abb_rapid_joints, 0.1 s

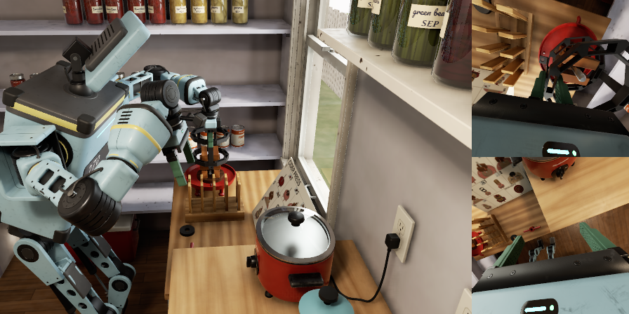R joints 114 47 -58 115 -87 115 -113, 443 -234 490, 26 0 -97, 0 -100 0, 110. L joints 112 77 -97 112 -91 86 -134, 417 414 259, -1 0 -100, -17 99 0, 19. Torso joints 457. Base. Camera 638 -1146 1004, -6 89 -46, 100 8 1
T_ROB_R: MoveAbsJ [114.4,46.8,-57.7,114.9,-86.5,115.2,-113.3], vmax, fine, tool0;
T_ROB_R: g_MoveTo 110.0;
T_ROB_L: MoveAbsJ [112.5,76.5,-97.1,112.4,-91.2,85.7,-134.2], vmax, fine, tool0;
T_ROB_L: g_MoveTo 19.5;
Set_torso [456.7];
Set_base [0.0,0.0,0.0];

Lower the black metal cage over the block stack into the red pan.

T_ROB_R: MoveAbsJ [114.4,46.9,-57.6,115.0,-86.5,115.2,-113.3], vmax, fine, tool0;
T_ROB_L: MoveAbsJ [112.1,76.2,-97.4,113.0,-92.1,85.7,-133.3], vmax, fine, tool0;
T_ROB_L: g_MoveTo 10.1;
Set_base [0.0,0.1,0.0];
